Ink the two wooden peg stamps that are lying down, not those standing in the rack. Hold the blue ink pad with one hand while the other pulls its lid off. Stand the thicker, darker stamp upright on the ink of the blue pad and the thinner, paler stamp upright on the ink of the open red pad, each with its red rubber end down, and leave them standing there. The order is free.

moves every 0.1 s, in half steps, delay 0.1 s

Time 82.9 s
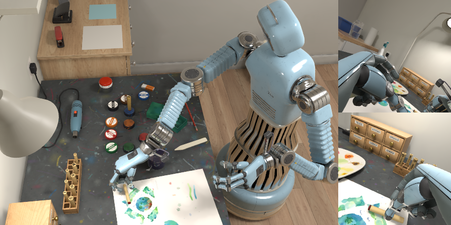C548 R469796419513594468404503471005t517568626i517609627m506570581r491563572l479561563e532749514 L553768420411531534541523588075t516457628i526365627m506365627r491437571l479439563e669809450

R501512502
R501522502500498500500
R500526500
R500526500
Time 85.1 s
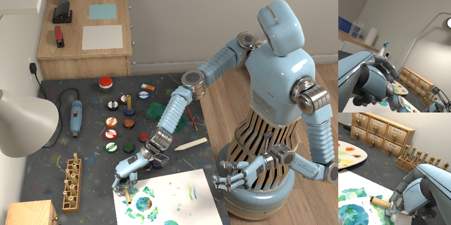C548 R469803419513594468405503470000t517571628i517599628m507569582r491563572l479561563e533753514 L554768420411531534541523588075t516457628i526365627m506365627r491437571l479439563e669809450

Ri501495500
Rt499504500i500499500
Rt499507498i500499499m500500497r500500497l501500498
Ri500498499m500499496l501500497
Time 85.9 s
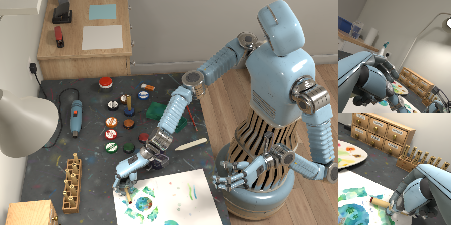C548 R469804419513594468405503470000t517574627i518598627m507570579r491563567l479561559e533753514 L554767420411531534541523588075t516457628i526365627m506365627r491437571l479439563e669809450

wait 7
R501500502
hold
R498498501
hold
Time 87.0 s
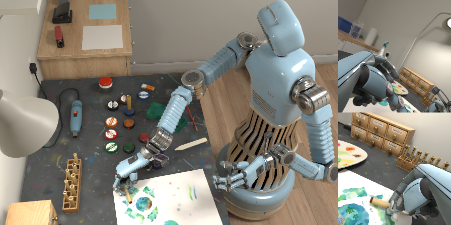C548 R469804419513594468405503470000t517574627i518598627m507570578r490562566l479561558e533753514 L554768420411531534541523588075t516457628i526365627m506365627r491437571l479439563e669809450

hold
hold
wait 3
R501498502
hold
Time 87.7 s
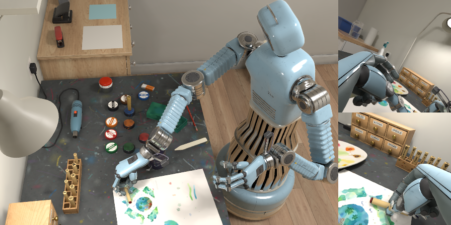C548 R469803419513594468405503470000t517574627i518598628m507570578r490562566l479561558e533753514 L553767420411531534541523588075t516457628i526365627m506365627r491437571l479439563e669809450

R500496500
R500494500
R500492500
R500488500
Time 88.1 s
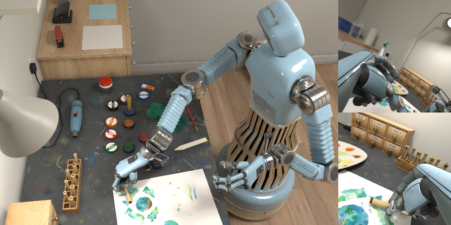C548 R469803419513594468405503470000t517574627i518598628m507570578r490562566l479561558e533753514 L554768420411531534541523588075t516457628i526365627m506365627r491437571l479439563e669809450

R500484500
R501478502
R501474502
R501478502
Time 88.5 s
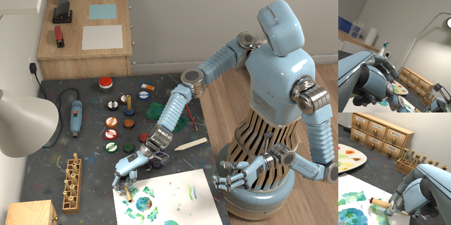C548 R469799419513594468405503470000t517574627i518598628m507570578r490562566l479561558e532751515 L554768420411531534541523588075t516457628i526365627m506365627r491437571l479439563e669809450

R500484500
R500492500
hold
hold
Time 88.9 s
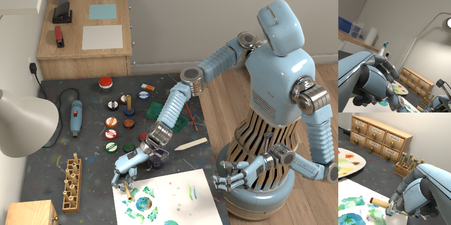C548 R469796419513594468405503470000t517574627i518598628m507570578r490562566l479561558e532750515 L553768420411531534541523588075t516457628i526365627m506365627r491437571l479439563e669809450

hold
R499492503
R500484504501498502500
R504472510503496505500
R507464515506492510500
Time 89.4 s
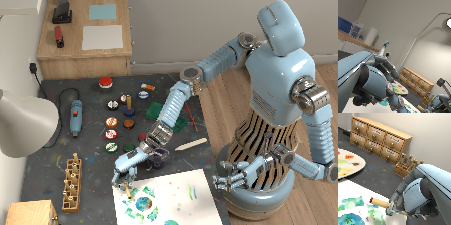C548 R469794420512594469405502469000t517574627i518598628m507570578r490562566l479561558e530748517 L554767420411531534541523588075t516457628i526365627m506365627r491437571l479439563e669809450

R507454524509486518500
R511448533511482522500e459472556
R514444538514482522500
R517444539515480524500
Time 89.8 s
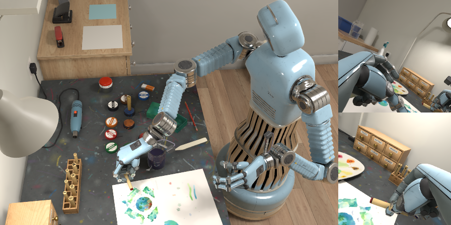C548 R471785425503597475408493461000t517574627i518598628m507570578r490562566l479561558e524745525 L553768420411531534541523588075t516457628i526365627m506365627r491437571l479439563e669809450

R515448540516478526500
R513454541516478526500
R515462540516478526500
R515472540514478527500
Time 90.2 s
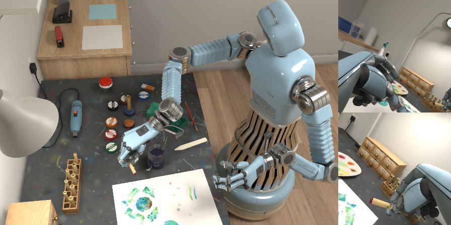C548 R473773435485598486420480444000t517574627i518598628m507570578r490562566l479561558e517738541 L553767420411531534541523588075t516457628i526365627m506365627r491437571l479439563e669809450

R516482542514480527500e486478553
R516490542516480526500
R515492540516478526500
R515494540516478526500
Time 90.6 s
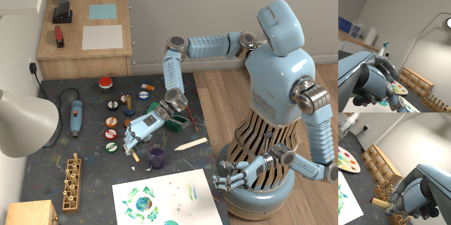C548 R476769443469595492433472432000t517574627i518598628m507570578r490562566l479561558e514734549 L554768420411531534541523588075t516457628i526365627m506365627r491437571l479439563e669809450

R514496543516480526500
R514494543516480526500
R514496543516480526500
R515496540516480526500
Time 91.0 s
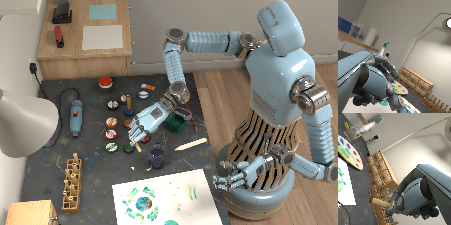C548 R478768453451587497451469419000t517574627i518598628m507570578r490562566l479561558e513732561 L554768420411531534541523588075t516457628i526365627m506365627r491437571l479439563e669809450

R515496540516480526500
R514496543514478527500
R513498544513478525500
R514502543515480524500e509484553
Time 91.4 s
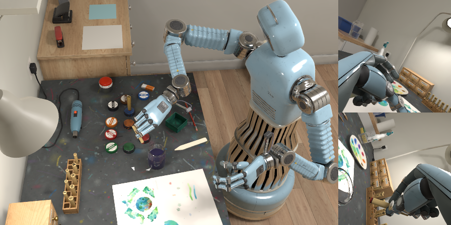C548 R481766463433574496474471408000t517574627i518598628m507570578r490562566l479561558e514730576 L554767420411531534541523588075t516457628i526365627m506365627r491437571l479439563e669809450

R514510543516480526500e510490548
R514516543514480527500e511498549
R511530545516480526500
R511536545516480526500
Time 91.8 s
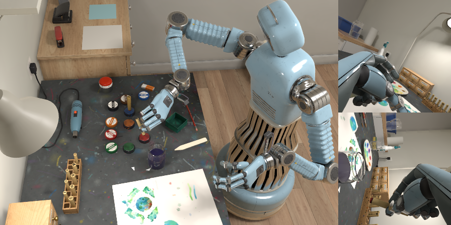C548 R483768471421562493491477403000t517574627i518598628m507570578r490562566l479561558e516729584 L554767420411531534541523588075t516457628i526365627m506365627r491437571l479439563e669809450

R513542544514480527500
R513544544513480525500
R511544540514482522500
R508542533511486519500
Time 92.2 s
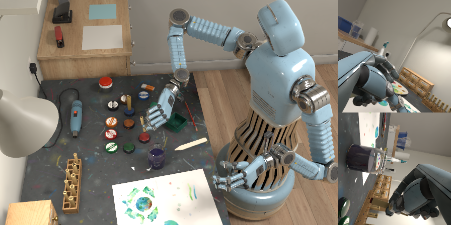C548 R486777481412544484512490401000t517574627i518598628m507570578r490562566l479561558e519733597 L553768420411531534541523588075t516457628i526365627m506365627r491437571l479439563e669809450

R506538525508490514500
R503532517506492510500
R502524508
R501514502
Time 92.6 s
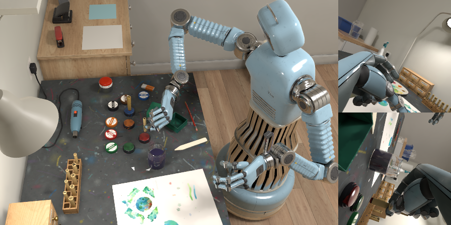C548 R487784486409536480520497402000t517574627i518598628m507570578r490562566l479561558e521736600 L554767420411531534541523588075t516457628i526365627m506365627r491437571l479439563e669809450

R500506500
hold
hold
hold
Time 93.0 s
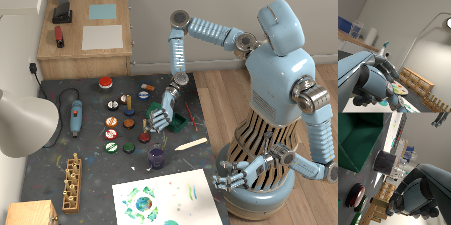C548 R487786486409536480520497402000t517574627i518598628m507570578r490562566l479561558e520737600 L554767420411531534541523588075t516457628i526365627m506365627r491437571l479439563e669809450

R500502500
R500506500498500501500
R500512500
R499516498498500501500
R497516499
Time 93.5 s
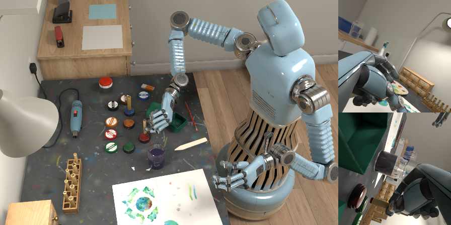C548 R487788486409535480520496402000t517574627i518598628m507570578r490562566l479561558e520740600 L553767420411531534541523588075t516457628i526365627m506365627r491437571l479439563e669809450

R498514501e497502495
R501510502e498500497
R502506499
R500504500
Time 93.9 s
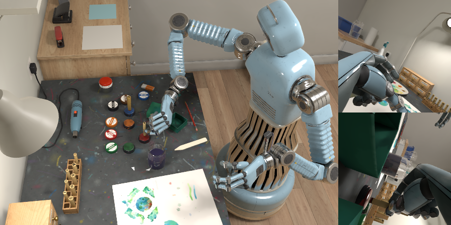C548 R487791486409535480520496402000t517574627i518598628m507570578r490562566l479561558e520741599 L553768420411531534541523588075t516457628i526365627m506365627r491437571l479439563e669809450

R500502500
hold
Rt500502500i500498500
Rt500501500i500499500m500499499
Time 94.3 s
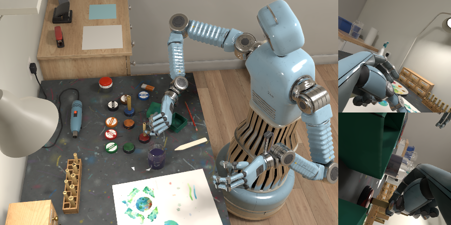C548 R487791486409535480520496402000t517574627i518598628m507570578r490562566l479561558e520741599 L553767420411531534541523588075t516457628i526365627m506365627r491437571l479439563e669809450

R500500500t500499500i500501500m500499500l500501500
Rt500497499i500503500m500499500l500501500
Rt499496501i499505499l500499500
Rt500490500i499517499m500500501r500500503l501500502
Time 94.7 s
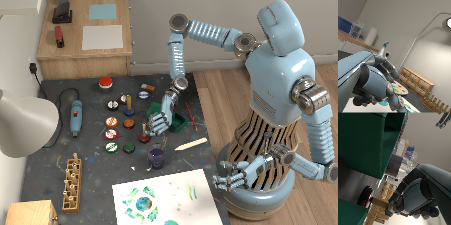C548 R486791486409535480520496402000t517572627i518600628m507569578r490562566l478562558e520741599 L553768420411531534541523588075t516457628i526365627m506365627r491437571l479439563e669809450

Rt500493500m500500502l501499504
Rt499495500i499511500l502500503
Rt499497500m500500502r500501503l501500502
Rt499499500l501500502
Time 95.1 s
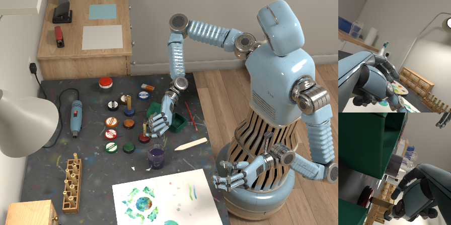C548 R486791486409535480520496402011t517565627i517615627m507569580r490562569l479561561e520741599 L553768420411531534541523588075t516457628i526365627m506365627r491437571l479439563e669809450

Rt500502499
Rt500502498
hold
hold
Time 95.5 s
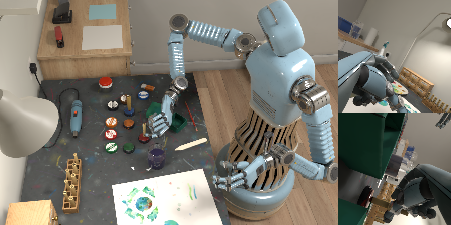C548 R486791486409535480520496402014t517562628i516616627m507570581r490563571l479561563e520741599 L553767420411531534541523588075t516457628i526365627m506365627r491437571l479439563e669809450

hold
hold
hold
hold
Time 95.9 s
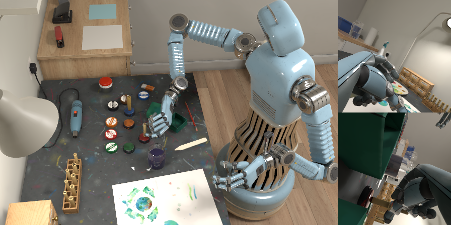C548 R486791486409535480520496402015t517562627i516616627m507570581r490563571l479561563e520741599 L553767420411531534541523588075t516457628i526365627m506365627r491437571l479439563e669809450

hold
hold
hold
hold
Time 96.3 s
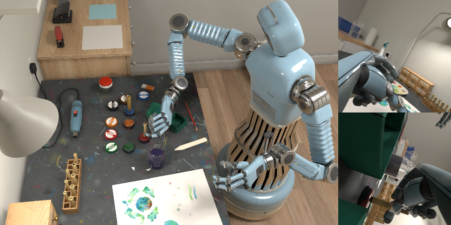C548 R486791486409535480520496402015t517562627i516616627m507570581r490563571l479561563e520741599 L553767420411531534541523588075t516457628i526365627m506365627r491437571l479439563e669809450

hold
hold
hold
hold
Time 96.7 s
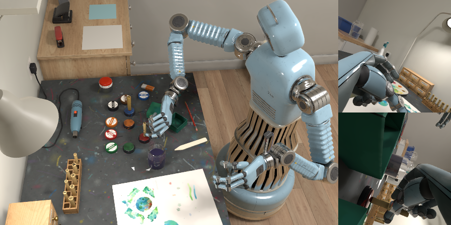C548 R486791486409535480520496402015t517562627i516616627m507570581r490563571l479561563e520741599 L553767420411531534541523588075t516457628i526365627m506365627r491437571l479439563e669809450

hold
hold
hold
hold
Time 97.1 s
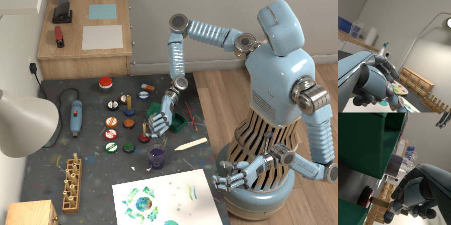C548 R486791486409535480520496402015t517562627i516616627m507570581r490563571l479561563e520741599 L553767420411531534541523588075t516457628i526365627m506365627r491437571l479439563e669809450

hold
hold
hold
hold
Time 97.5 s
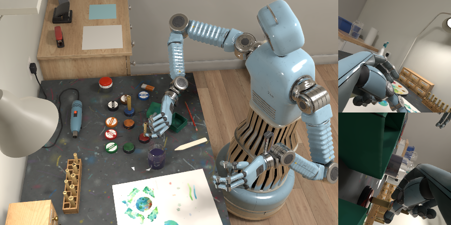C548 R486791486409535480520496402015t517562627i516616627m507570581r490563571l479561563e520741599 L553767420411531534541523588075t516457628i526365627m506365627r491437571l479439563e669809450

hold
hold
hold
hold
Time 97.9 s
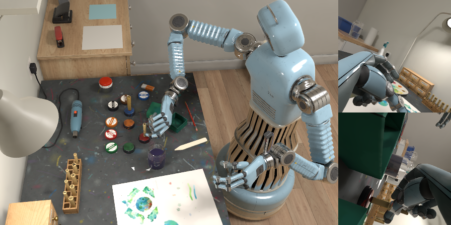C548 R486791486409535480520496402015t517562627i516616627m507570581r490563571l479561563e520741599 L553767420411531534541523588075t516457628i526365627m506365627r491437571l479439563e669809450

hold
hold
hold
hold
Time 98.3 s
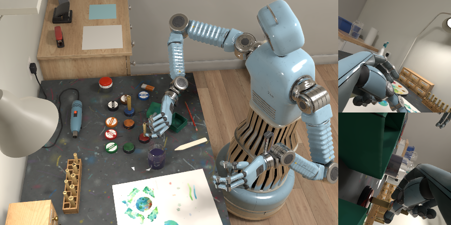C548 R486791486409535480520496402015t517562627i516616627m507570581r490563571l479561563e520741599 L553767420411531534541523588075t516457628i526365627m506365627r491437571l479439563e669809450

R505498501
R511494503
R520488506
R529482508t499494500i500507500
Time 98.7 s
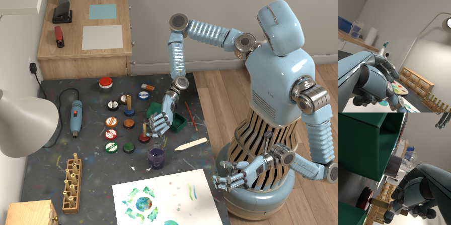C548 R488791486409535480520496402015t517562627i516616627m507570581r490563571l479561563e520741599 L553768420411531534541523588075t516457628i526365627m506365627r491437571l479439563e669809450

R537472508t499489500i500512500
R541460510
R536448518
R526436524
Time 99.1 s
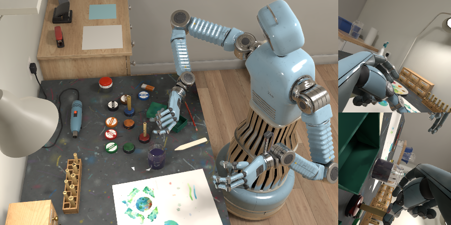C548 R496783488409535480520496402028t517554628i516627627m507569582r490563571l479561563e522735603 L553768420411531534541523588075t516457628i526365627m506365627r491437571l479439563e669809450

R515430528
R504430530t500498500
R497444525
R497464518
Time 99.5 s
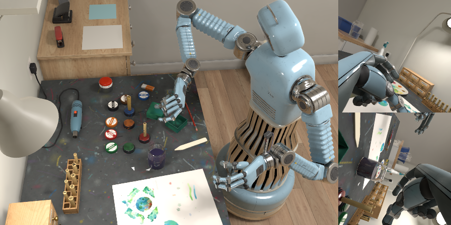C548 R499770494409535480520496402029t516553628i516627627m507569582r490563571l479561563e528727610 L553767420411531534541523588075t516457628i526365627m506365627r491437571l479439563e669809450

R498484508
R499494503
hold
hold
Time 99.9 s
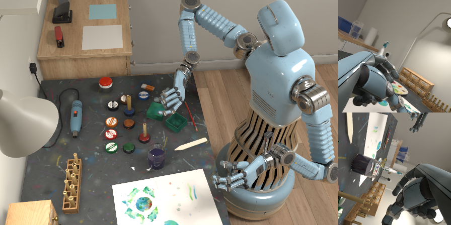C548 R499765496409535480520496402030t517552628i516627627m507569582r490563571l479561563e531724613 L553768420411531534541523588075t516457628i526365627m506365627r491437571l479439563e669809450

hold
hold
hold
hold
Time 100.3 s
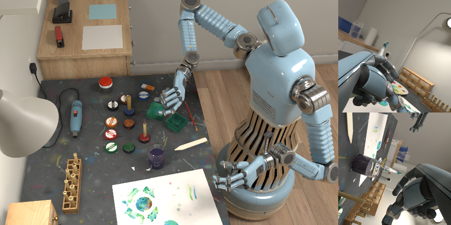C548 R499766496409535480520496402030t517552628i516627627m507569582r490563571l479561563e531724613 L554767420411531534541523588075t516457628i526365627m506365627r491437571l479439563e669809450

hold
hold
hold
hold
